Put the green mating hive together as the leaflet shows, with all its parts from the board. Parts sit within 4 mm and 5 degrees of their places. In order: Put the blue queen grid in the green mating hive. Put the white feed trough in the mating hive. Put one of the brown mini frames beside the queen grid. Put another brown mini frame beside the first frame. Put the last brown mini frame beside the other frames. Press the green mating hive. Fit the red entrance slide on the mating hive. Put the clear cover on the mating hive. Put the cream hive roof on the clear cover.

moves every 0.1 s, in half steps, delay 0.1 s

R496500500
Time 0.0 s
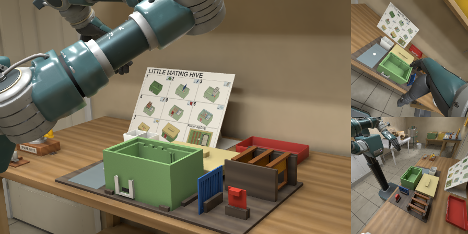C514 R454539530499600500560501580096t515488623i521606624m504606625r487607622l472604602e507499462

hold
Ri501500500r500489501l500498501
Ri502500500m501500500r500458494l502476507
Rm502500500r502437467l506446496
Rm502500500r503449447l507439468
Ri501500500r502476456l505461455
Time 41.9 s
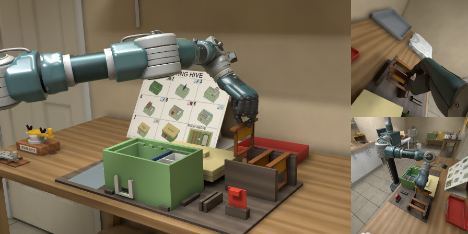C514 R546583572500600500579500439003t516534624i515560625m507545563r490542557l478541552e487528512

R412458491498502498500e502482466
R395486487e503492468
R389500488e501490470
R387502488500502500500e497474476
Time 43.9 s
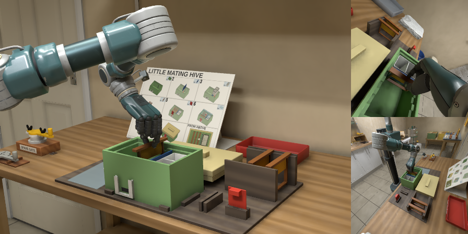C514 R480595565501600499577499436003t516534624i516560625m507545563r490542556l478541551e485516511

R496502500
R496502500
hold
hold
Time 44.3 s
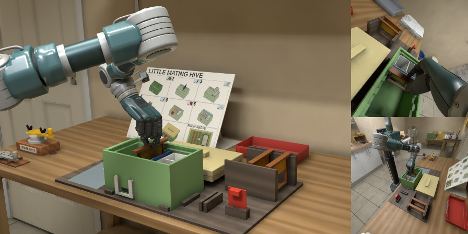C514 R480596565501600499577499436003t516534624i516560625m507545563r490542556l478541551e485517511

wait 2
R498502504498494500500
R495504506496492500500
R495508506
R496508502
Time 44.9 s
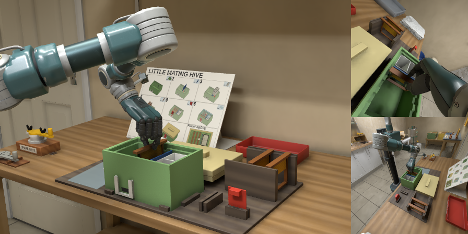C514 R480597565501600498579498438003t516534624i516560625m507545563r490542556l478541551e485517512

R498510500
R498510498
R498510500
R496510500
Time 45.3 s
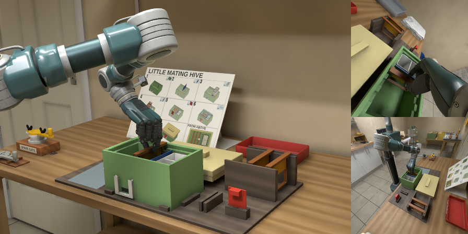C514 R480599566501600497579497439003t516534624i516560625m507545563r490542556l478541551e485518513

R496510500
R498510500
R498508500
R498508500
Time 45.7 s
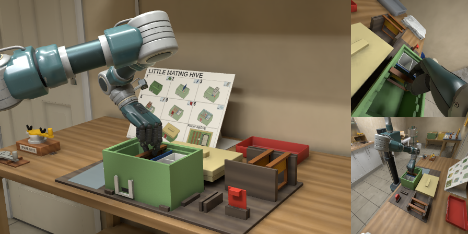C514 R480601566501600497579497439003t516534624i516560625m507545563r490542556l478541551e485519514

R496510500
R496508500
R496504500
R498500500
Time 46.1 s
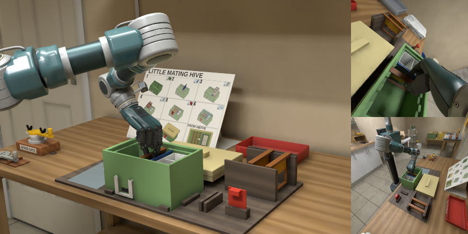C514 R480604566501600497579497439003t516534624i516560625m507545563r490542556l478541551e486520514

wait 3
R496498500t500509497i502490497r500501500
Rt500504499i501496499
R496498502t500499500i500501500r500499500
Rt500499500r500499500
Rt500498500i499501500
Rt500498500i499502500
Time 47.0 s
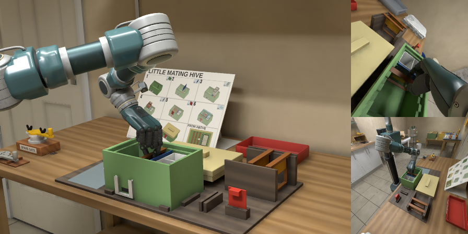C514 R480604566501600497579497439006t515533624i516562626m507545563r490542556l478541551e486520515

Rt500498500
hold
Rt500498500m500499503r500499502l500499501
Rm500498504r500499504l500499503
Rm500497505l501498506
Rm500500506r500499506
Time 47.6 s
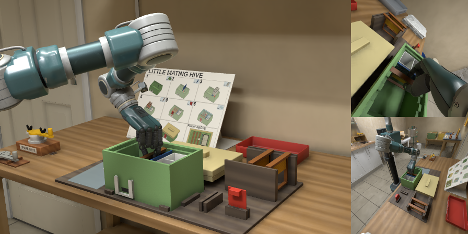C514 R479604566501600497579497439009t515530624i515565626m507544565r490541558l478541552e486520515

Rm499501505r500499505
Rr500500504l500500502
Rm500500502r500500502l500500502
R498486500m500500502r500500502e498488498
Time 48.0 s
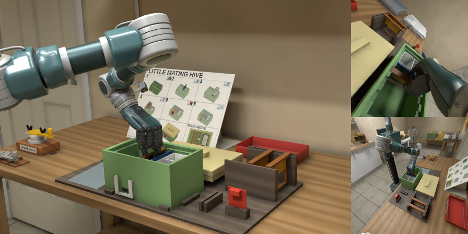C514 R479604566501600497579497439010t515530624i515565626m506543571r490540564l479539557e486520515

R498464500m500500502l500500502
R508444501t500494500i500505499m500500502
R528432501
R558442500i500505500
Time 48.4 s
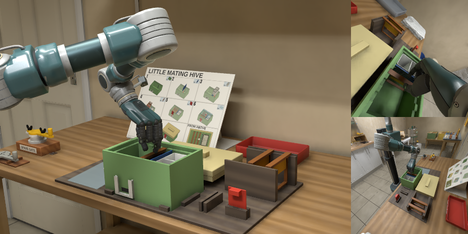C514 R480598566501600497579497439011t515528624i515565625m506543573r490540566l478539560e485517513

R585468499
R603492497e503500470
R609500497
R609498499502500498500
